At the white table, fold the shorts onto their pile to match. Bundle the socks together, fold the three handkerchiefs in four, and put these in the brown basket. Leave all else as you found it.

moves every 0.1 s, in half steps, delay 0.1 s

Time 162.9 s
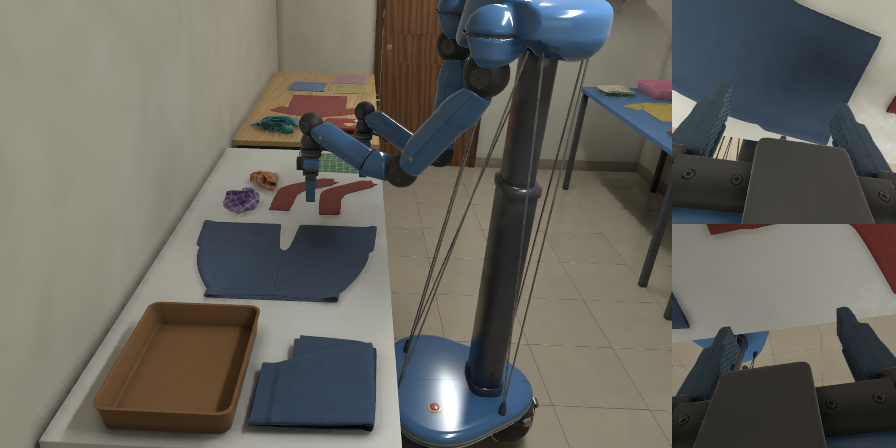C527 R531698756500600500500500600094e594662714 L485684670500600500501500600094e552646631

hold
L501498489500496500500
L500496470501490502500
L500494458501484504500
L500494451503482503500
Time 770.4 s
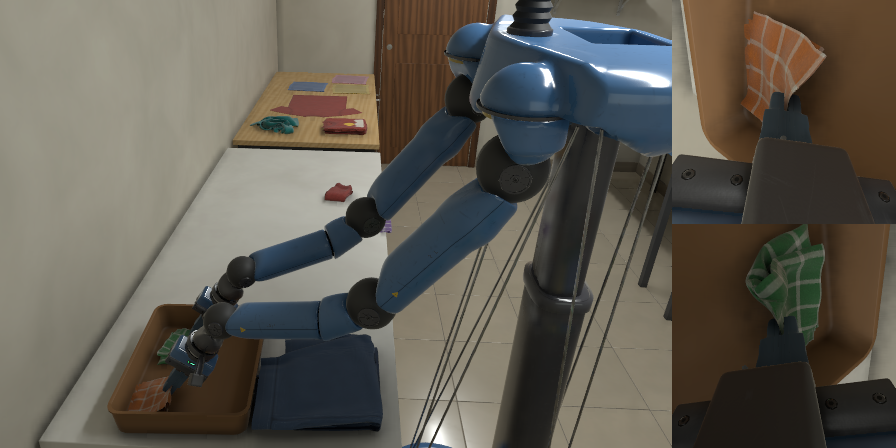C527 R417723537442582503418442504003e523647555 L413723489443582503582557496003e522652473

R519518500 L517520500
R516518499 L517518500
R516518499 L516516499
R515516499 L515516499
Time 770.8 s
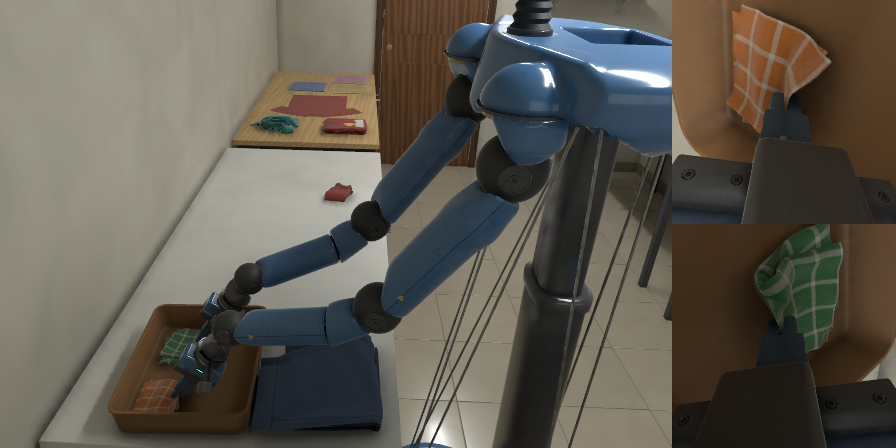C527 R420727537442582503419442504003e526649555 L417728489443582503582557496003e525654472

R508508499
L503502501
hold
hold
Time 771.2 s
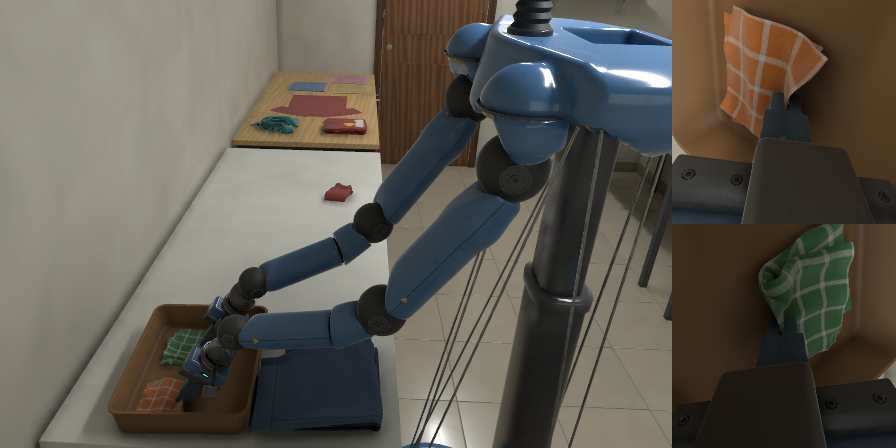C527 R422730537442582503419442504003e527650555 L419730489443582503582557496003e527655472

R498500501499500498510 L497498499500500500510
R496498501
R494496502500500500500 L496496499
R496496499500500500515 L494496500500500500515
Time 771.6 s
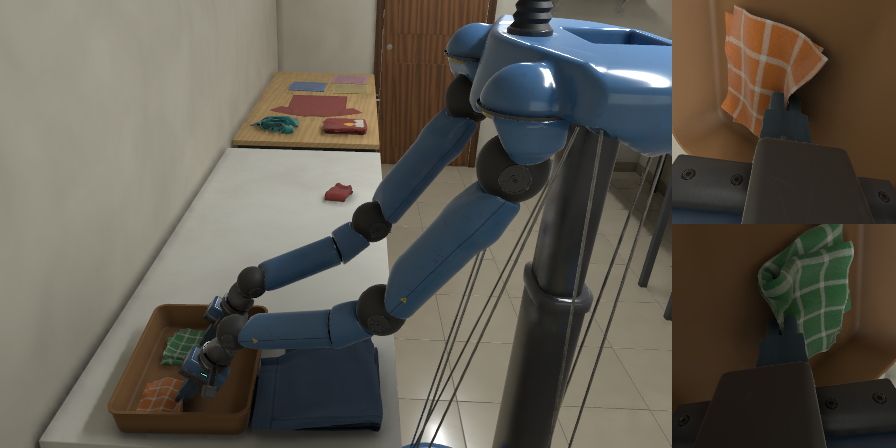C527 R422729537443582503418443504003e526650555 L419729489443582503582557496003e526655472

R496496499 L494496500
R496496499 L496496501
L500498500
R504498501 L506498500
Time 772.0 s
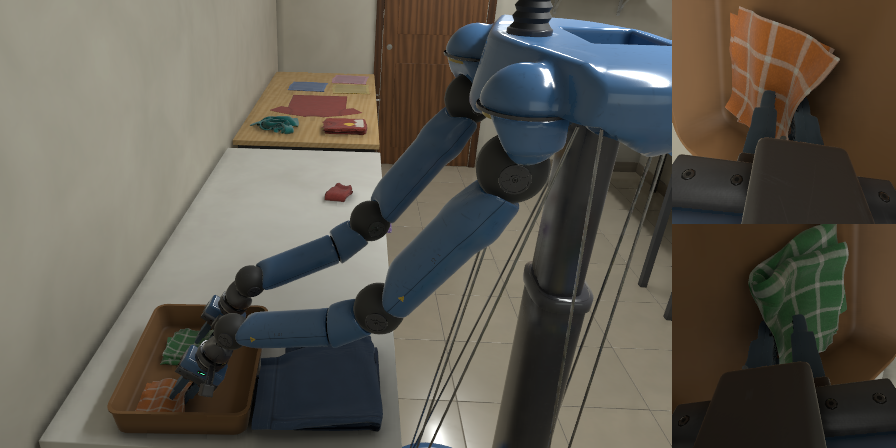C527 R421729537443582503418443504018e525649555 L417729489443582503582557496018e525654472

R515498499 L515498499
R523496499500500500504 L521496499500500500504
R529492499 L527492499
R529490499501500502508 L532490500500500500507
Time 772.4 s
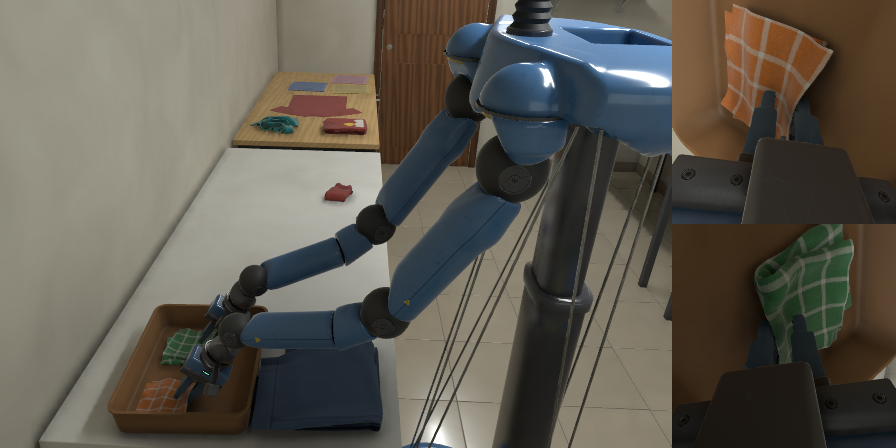C527 R424728537443582503418443505018e529652556 L421728489443582503582557496018e529656472

R525484500 L527486499
R521478499 L519480500500500500503
R515478499 L513476500
R508476499499500498512 L510476499500500500507
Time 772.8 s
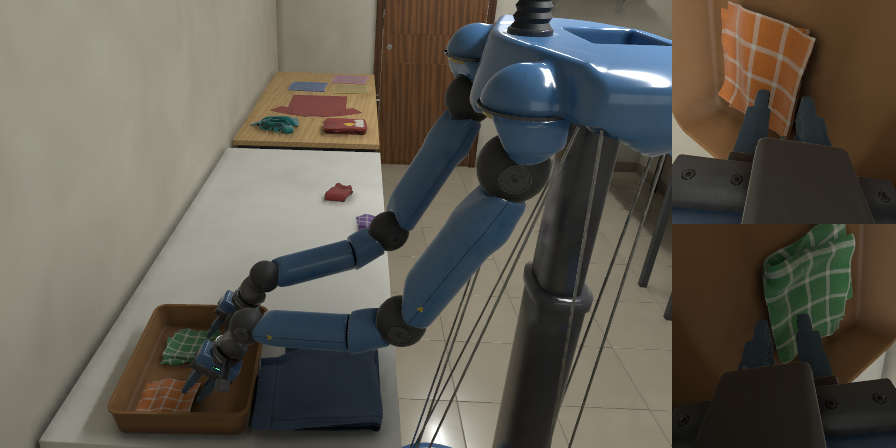C527 R430724536442582503418442504026e537657557 L426724489443582503582557496028e536660471

R509470501501500496500 L509468497499500496500
R510460505500500494513 L511460494500500494508
R513452506499500492500 L510450492499500492500
R513444508501500489517 L512444492499500490510
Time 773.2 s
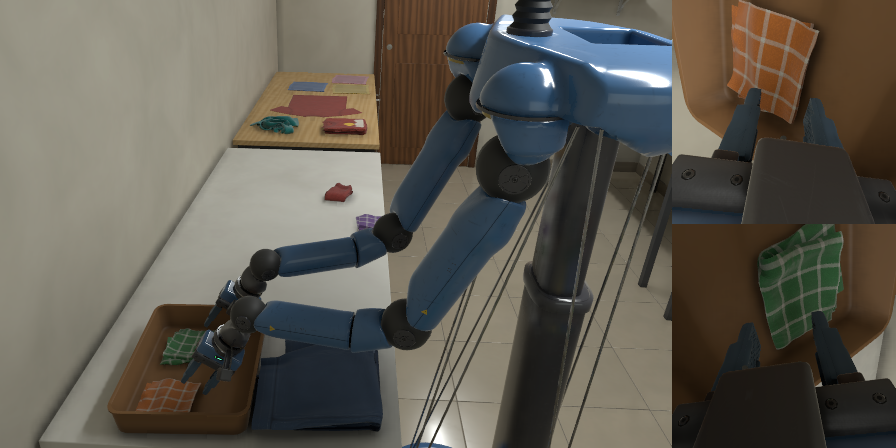C527 R432717537445584503416445504051e540659558 L428717488445584503584555496043e539661470

R514440510501500489500 L514440491499500490500
R517436511499500490518 L518438490499500490510
R517438511499500490500 L518438490501500491500
R515444512499500492513 L516442490499500492507
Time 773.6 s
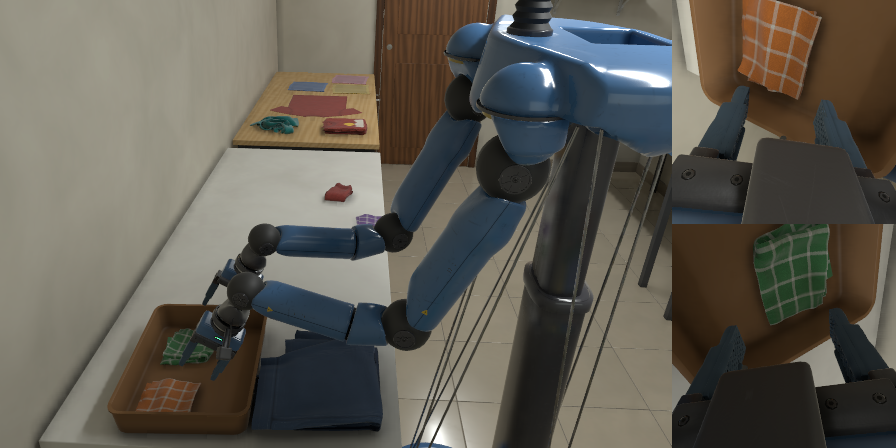C527 R435703539452588502412452505082e540659559 L432703486452588502588548496063e538661470

R514450510500500494500 L514450491500500494500
R511458509501500496500 L513458494500500494500
R506474504 L509476495
hold
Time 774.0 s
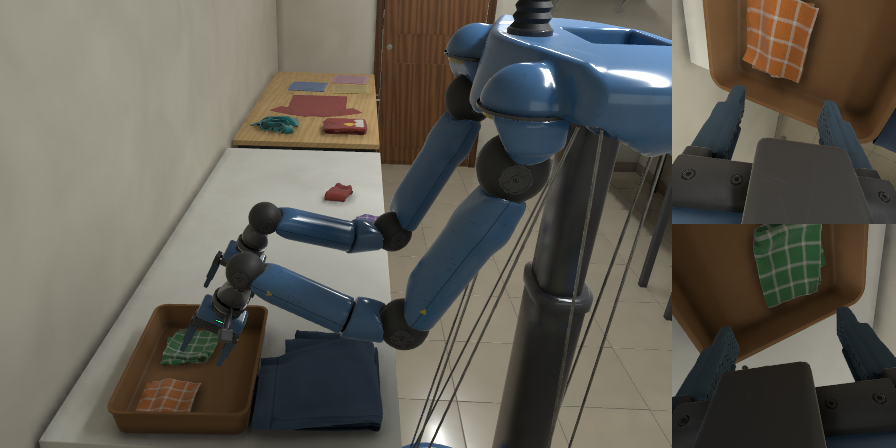C527 R438693541456590502411456504094e539659560 L435693484456590502590544495070e537661469

hold
hold
R506504504498504494500 L522500503499500504497
R512506511497508491500 L549500507501500510500
R517506513497510491500 L561500506500500513500
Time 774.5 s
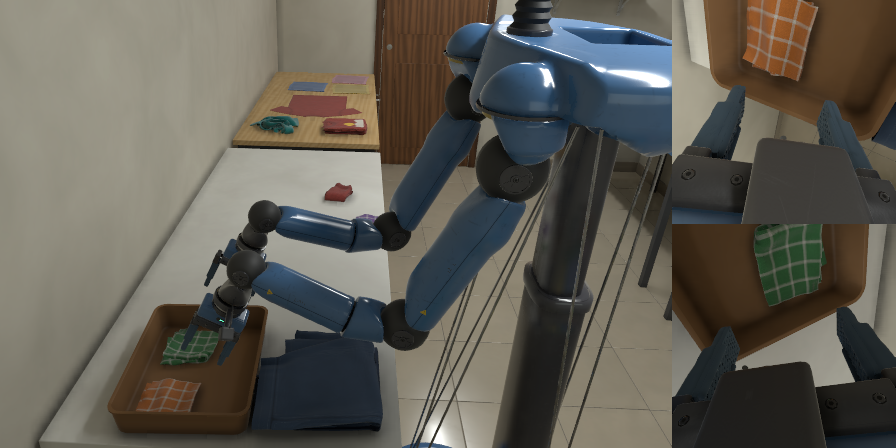C527 R438693542457590502410457506094e539658560 L437693484455589502589545495070e539662469

R520506514499512490500 L563498506500500513491
R520510514498512488500 L566498509501500515500
R518512517495512487500 L573500509501500515496
R519512519495514485500 L577504508501500515500
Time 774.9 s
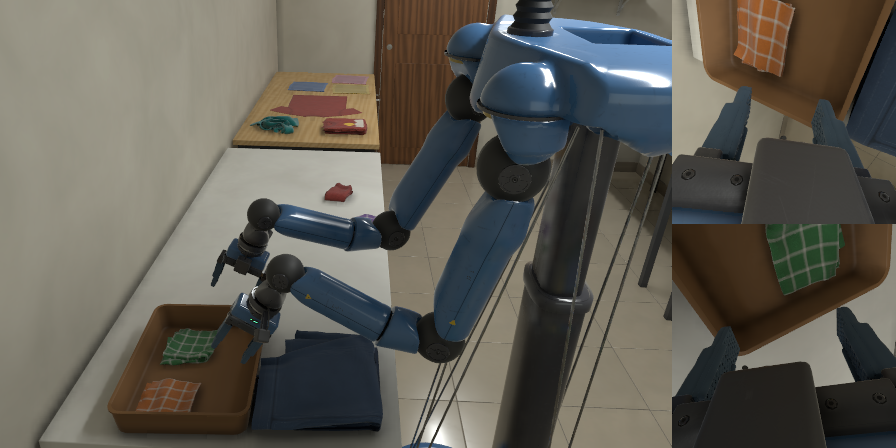C527 R442695545465594504407465514094e538658561 L451693486446584502584554496059e557667467

R521510518497514484500 L581508508501500516496
R523510518497514484500 L584514509502500518500
R525510517497516484500 L585518507502500518496
R525510517495516485500 L582522506500500519500
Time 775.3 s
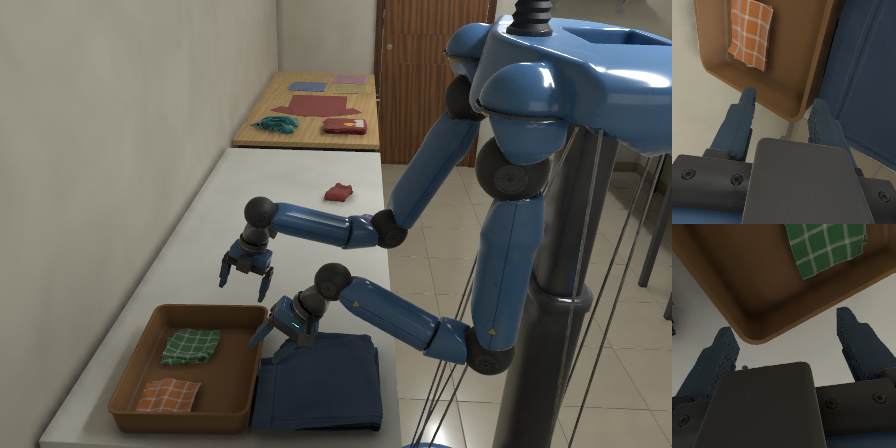C527 R447698549477597504406477525094e537658562 L469694488436577503577564496051e580669461

R523512518495514485500 L580526506500502519496
R521512518497514486500 L576526506502502518500
R518510517497514486500 L569524504501500516497
R518508515495512487500 L565520505501500515500
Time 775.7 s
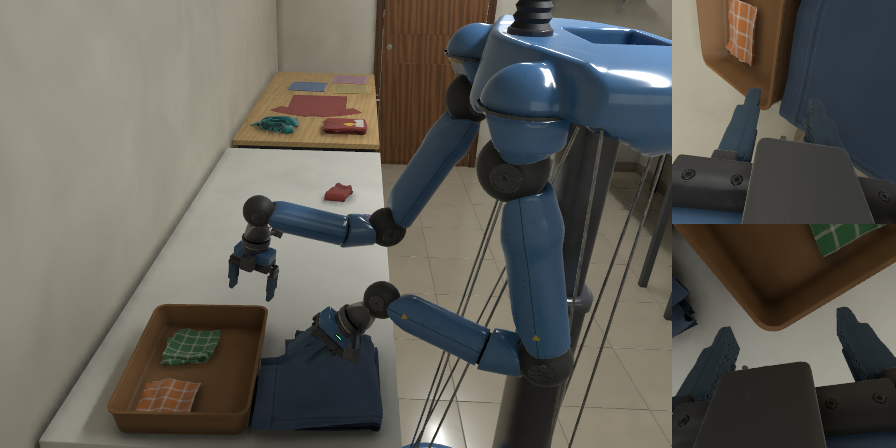C527 R452700553488599503408488537094e536657563 L487700489426567504567574496043e600664448

R517508513496510489500 L561520505500500513500
R517508511499510490500 L556520504502500512500
R514506510499508490500 L548516505502500512500
R508504506498506494500 L528508503
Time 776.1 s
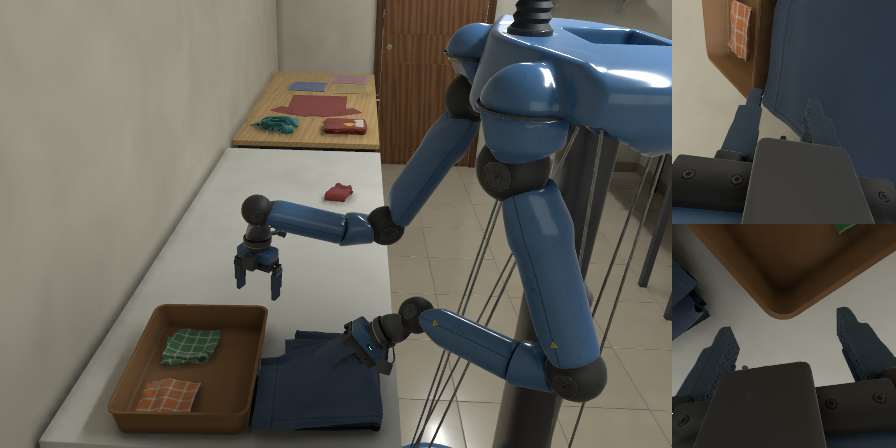C527 R456702556497600501411497545094e535657565 L500704490419559504558581497040e605658433

L508504499501500502497
hold
hold
hold
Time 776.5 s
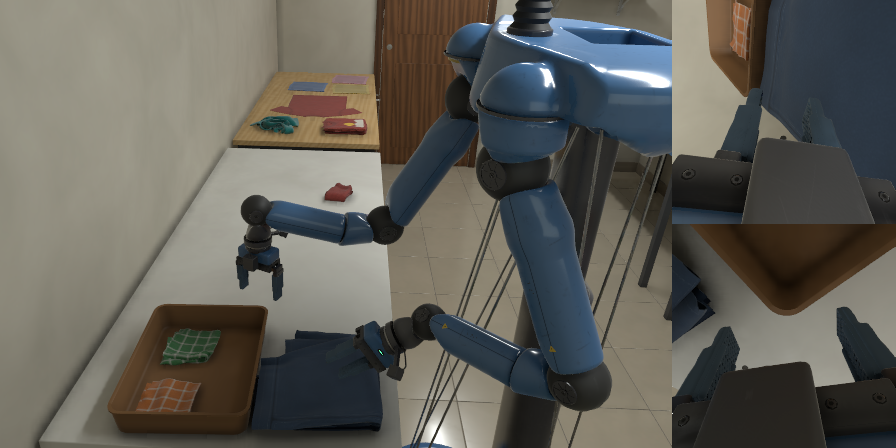C527 R457703556500600500412500547094e535657565 L504705490417556505556583497037e604656428

R500498500
hold
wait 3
B499497500
B499493500
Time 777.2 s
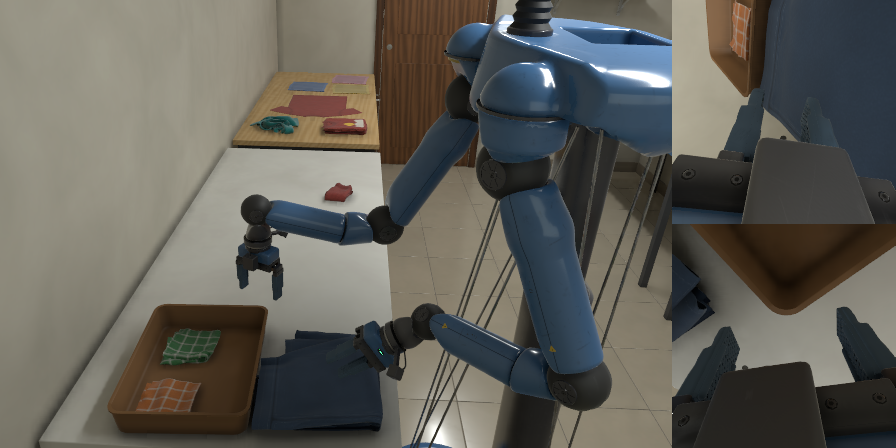C527 R457703557500600500412500547094e535657565 L504705490417556505556583497037e604656428

B498490500
L501498504 B497487500
B497484500
B497481500
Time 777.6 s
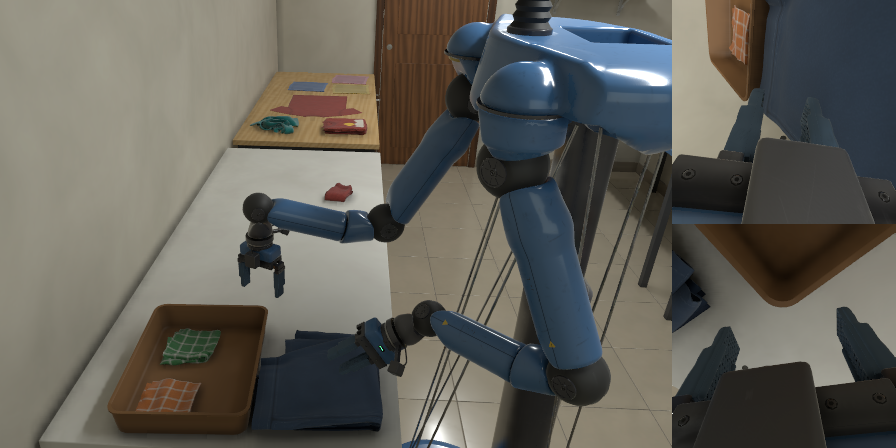C527 R458703560500600500412500547094e536657569 L505705494417556505556583497037e605656432

B496478500
B494475500
B494472500
B494469500
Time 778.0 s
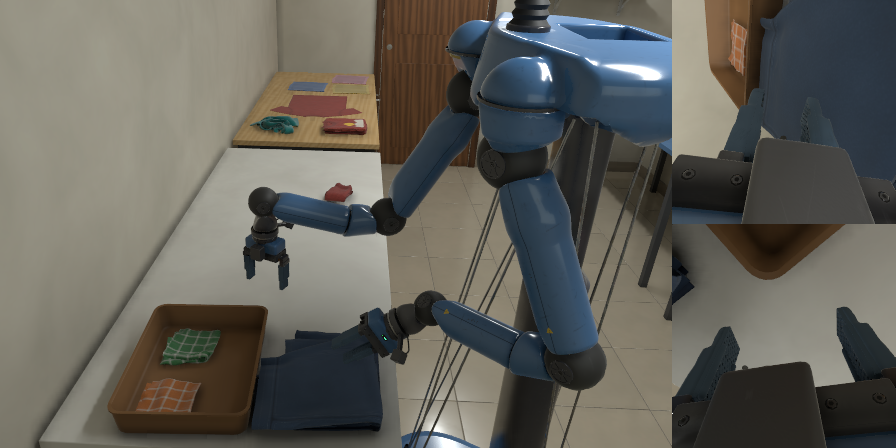C527 R460703570500600500412500547094e539657579 L507705503417556505556583497037e607656441

B494466500
B493464500
B492462500
B491459500
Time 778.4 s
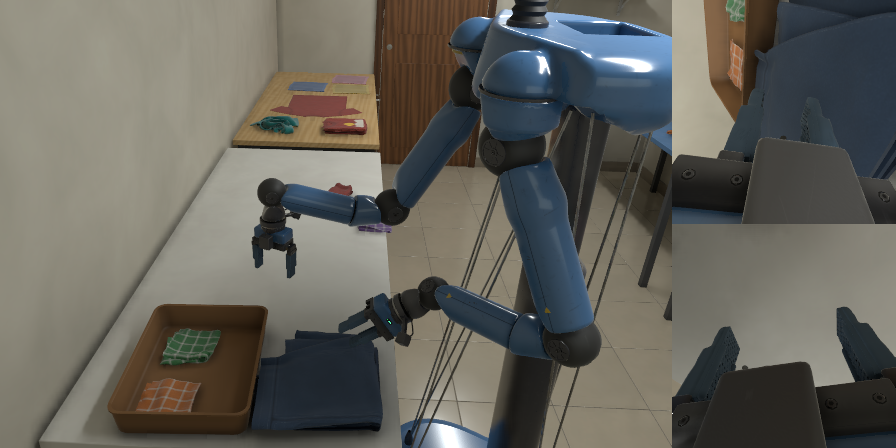C527 R464703585500600500412500547094e542657593 L511705518417556505556583497037e611656456

B491456500
B491454500
B491453500
B490451500
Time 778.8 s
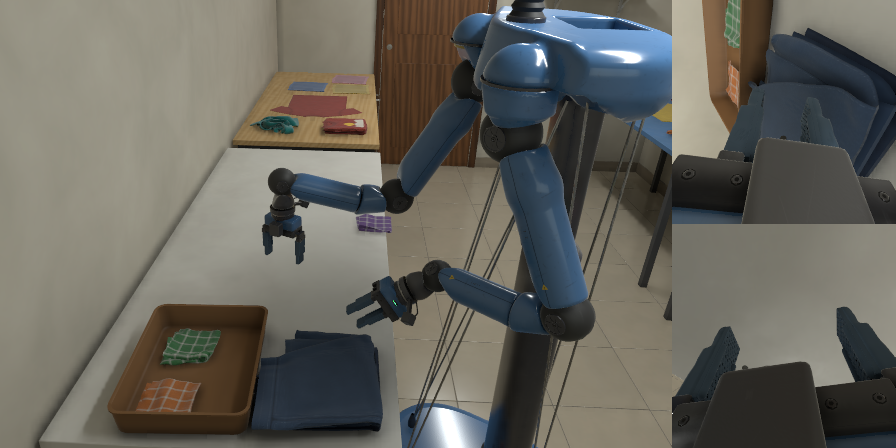C527 R469703603500600500412500547094e547657612 L516705537417556505556583497037e616656475

B490449500
B490447500
B489446500
B488445499
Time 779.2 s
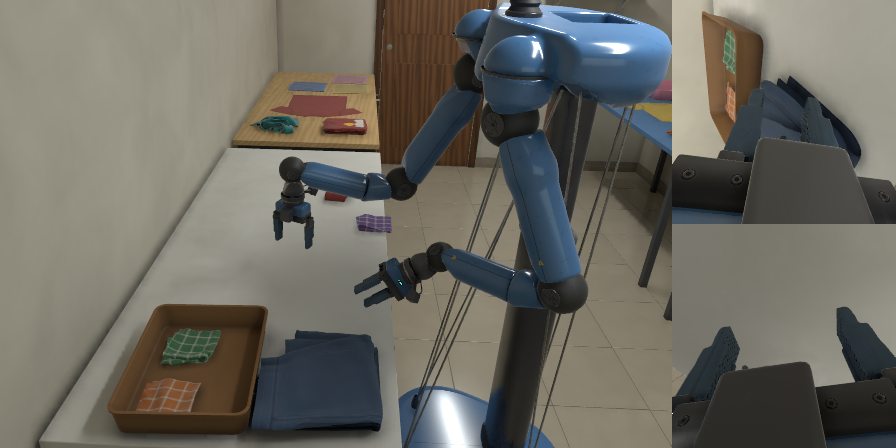C527 R474703626500600500412500547094e553657635 L522705559417556505556583497037e622656497

B489444499
B489443500
B489443500
B488442500
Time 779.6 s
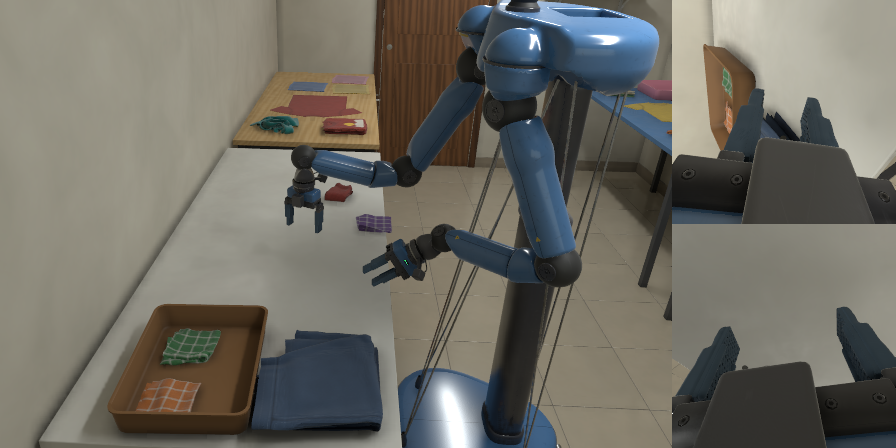C527 R481703651500600500412500547094e559657659 L528705584417556505556583497037e628656522

B488442500
B488441500
B488441500
B488441500
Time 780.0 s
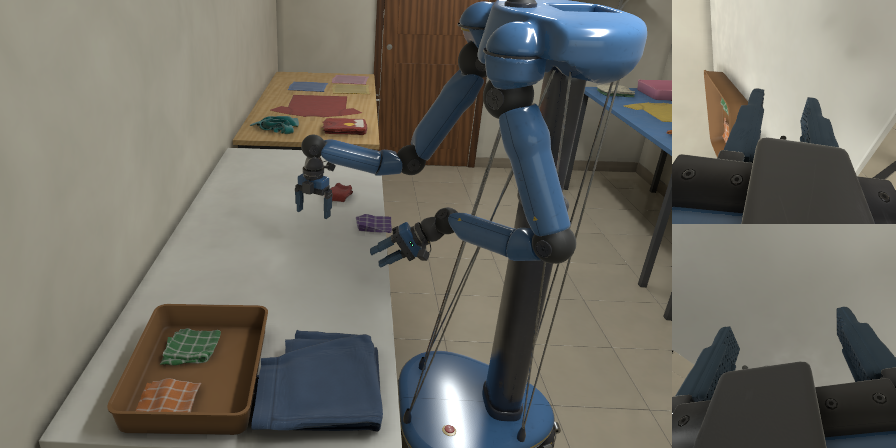C527 R488703676500600500412500547094e566657685 L535705610417556505556583497037e635656547

B489442500
B489443500
B489444500
B489445500
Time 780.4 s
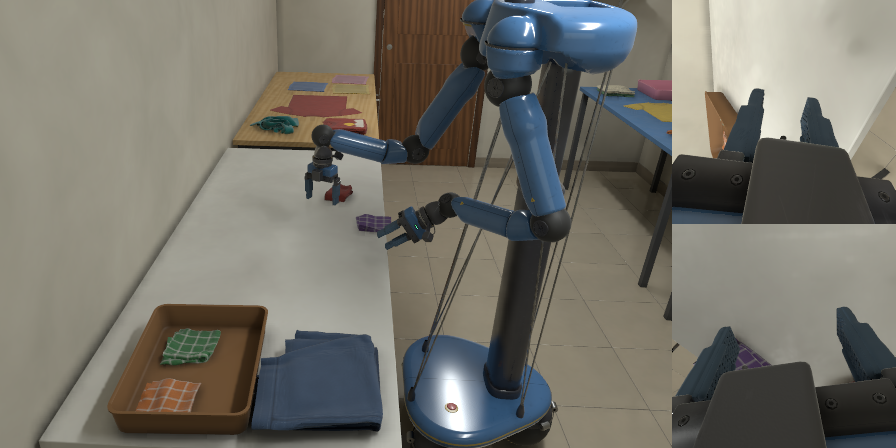C527 R494703702500600500412500547094e573657711 L541705635417556505556583497037e641656573

B489445500
B489447500
B489448500
B490450500
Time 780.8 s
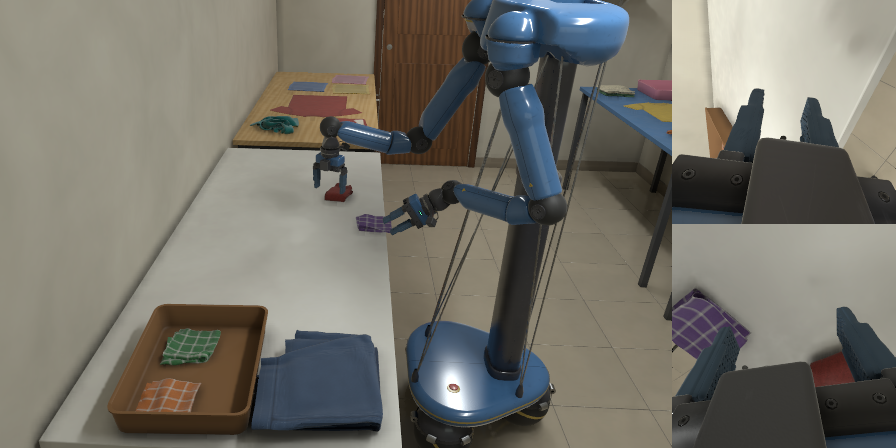C527 R500703726500600500412500547094e579657735 L548705659417556505556583497037e647656597

B490451500
B491454500
B491456500
B492458500
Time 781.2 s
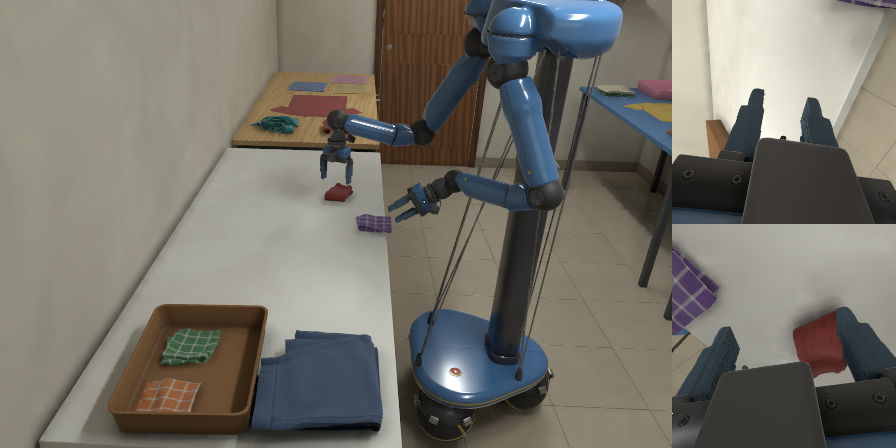C527 R506703748500600500412500547094e584657756 L553705681417556505556583497037e653656619

B492460499
B493462499
B493465500
B493468501
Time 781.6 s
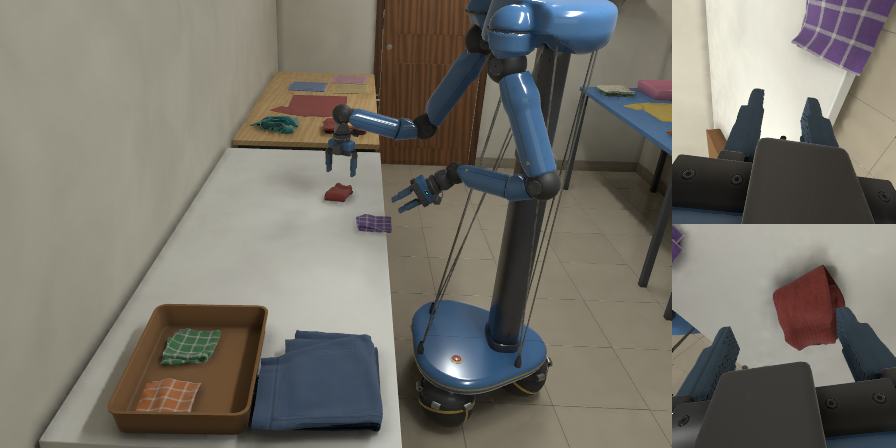C527 R511703766500600500412500547094e589657774 L558705699417556505556583497037e657656636

B494471500
B495473500
B495476500
B496479500
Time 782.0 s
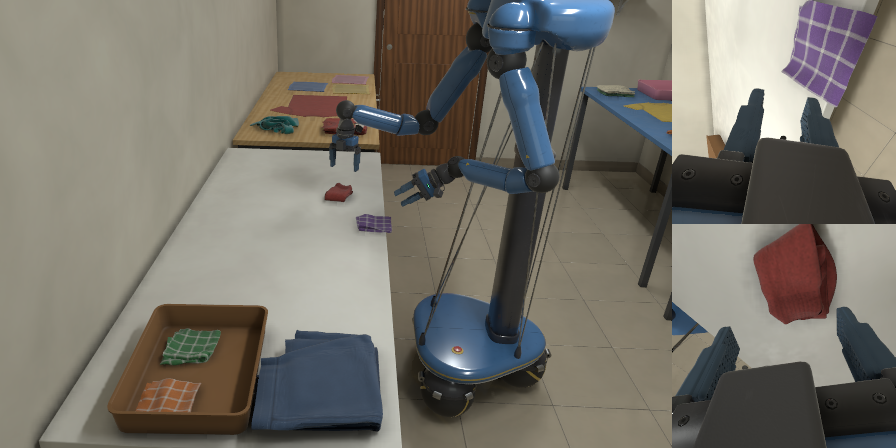C527 R514703779500600500412500547094e592657787 L561705712417556505556583497037e661656650

B497482500
B497486500
B497489500
B498492500
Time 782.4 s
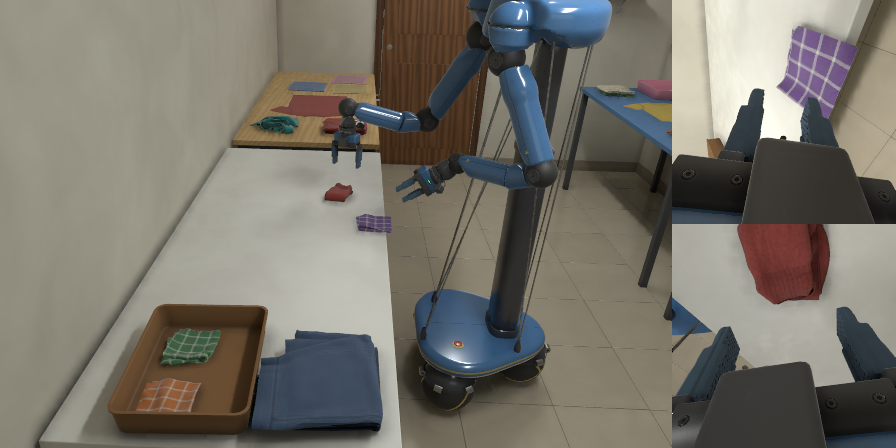C527 R516703787500600500412500547094e595657795 L563705720417556505556583497037e663656658

B499495500
hold
hold
R499502498 L499502498
